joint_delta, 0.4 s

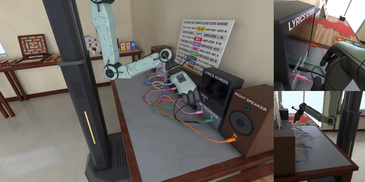R joints 31 -6 120 -24 -80 66, 452 -295 916, 36 -1 -93, -5 -100 0, 19, tips 22 29 129, 23 83 131, 8 52 90, -13 48 80. Torso joints 713. Base. Camera 100 -817 1310, 12 87 -49, 98 -17 -6

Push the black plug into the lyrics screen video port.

R520458624473385545501t500500500i500500500m500500500r500500500 B500500500
